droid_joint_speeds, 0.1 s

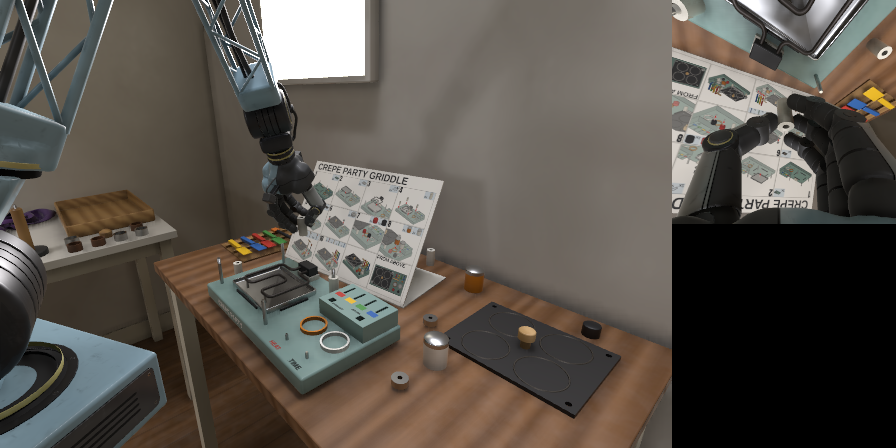R joints 39 22 40 122 -37 20 -60, 694 -53 175, 40 0 -91, 5 100 2, 15, tips 0 -19 175, 30 12 176, 0 20 179, -30 11 177. Torso joints 469. Base. Camera -105 -478 484, 87 36 -34, 38 -93 -3

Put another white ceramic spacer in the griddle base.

[-0.41, 0.02, -0.16, -0.01, -0.25, 0.01, 0.48, 0.99, 0.000, 0.000, 0.000, 0.000, 0.000, 0.000, 0.000, 0.000, 0.000, 0.000, 0.000, 0.000, 0.007, 0.000, 0.000, 0.00]
